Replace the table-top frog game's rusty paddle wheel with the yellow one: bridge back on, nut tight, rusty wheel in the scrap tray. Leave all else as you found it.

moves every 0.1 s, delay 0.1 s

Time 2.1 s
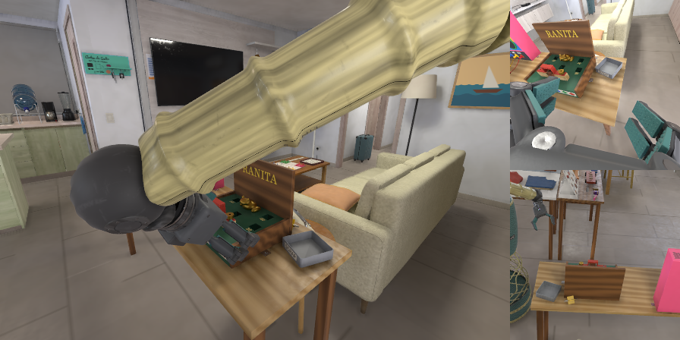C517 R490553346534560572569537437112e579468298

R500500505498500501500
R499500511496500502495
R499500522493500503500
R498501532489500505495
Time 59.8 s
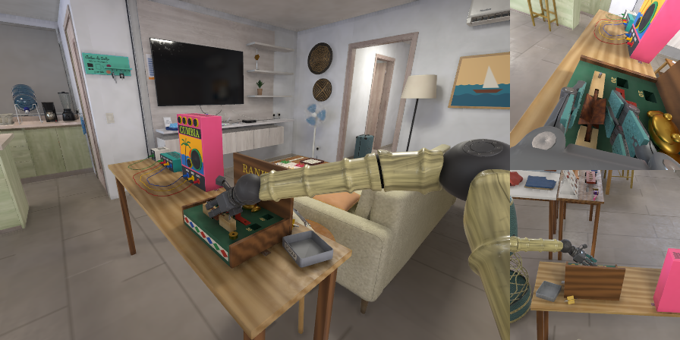C517 R469590439447557563576500565035e604529351

R499499500
R499497500500500500495
R499494500
R500488499
R500483499
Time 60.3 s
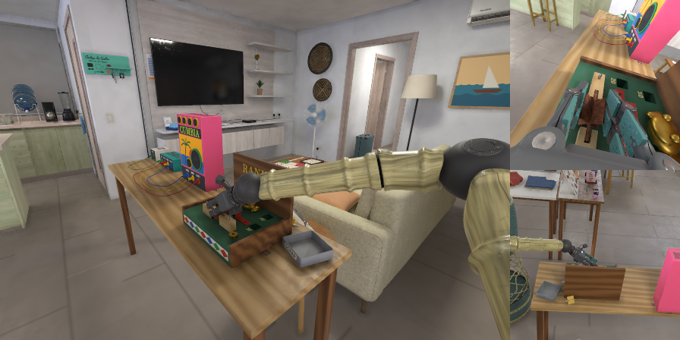C517 R469589439447557563576500565034e604528351

R500481500
R500484500
R500491500
hold
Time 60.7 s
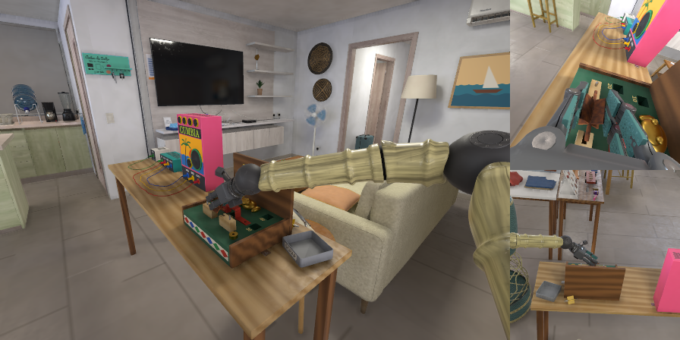C517 R469582439447557563576500564034e604524349

R499499500
hold
R500499499
R504498498
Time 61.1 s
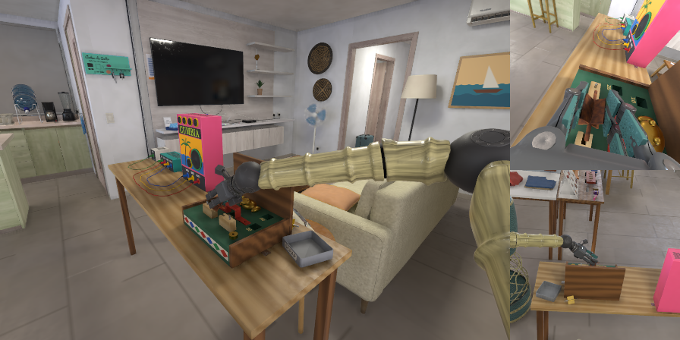C517 R469581439447557563576500565034e604524349

R510497496500501500500
R523494492499503500500
R534493489499504499500
R544492486499506499500e537501480
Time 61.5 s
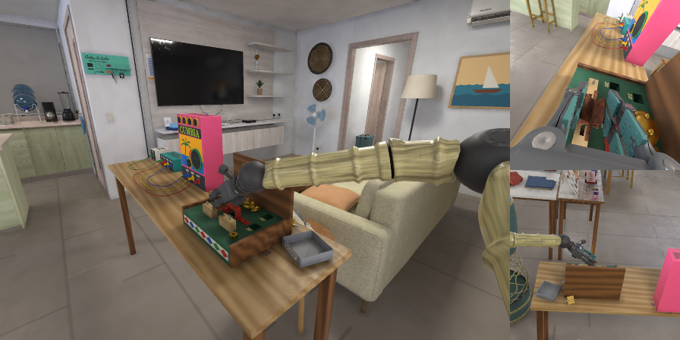C517 R474580437448557564578500563034e608523346

R550494484499507499500e542503477
R552495484500507499500
R551496483500507500500
R550503483499507500500
